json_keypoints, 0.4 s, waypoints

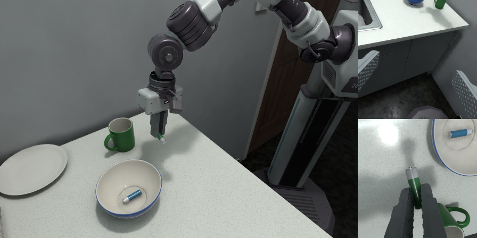R 410 -676 122, 16 -9 -98, 75 -63 18, 12. L 357 23 286, 13 -86 -49, -99 -16 1, 104. Camera 854 -561 536, -78 -10 -62, -13 99 1
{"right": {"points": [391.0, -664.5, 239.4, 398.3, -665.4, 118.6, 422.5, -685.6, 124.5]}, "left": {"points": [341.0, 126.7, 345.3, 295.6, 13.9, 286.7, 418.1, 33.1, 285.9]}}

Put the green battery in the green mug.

{"right": {"points": [356.5, -750.7, 243.7, 358.9, -764.3, 124.1, 378.2, -768.9, 126.7]}, "left": {"points": [341.2, 127.0, 345.1, 295.9, 14.1, 286.5, 418.4, 33.4, 285.8]}}
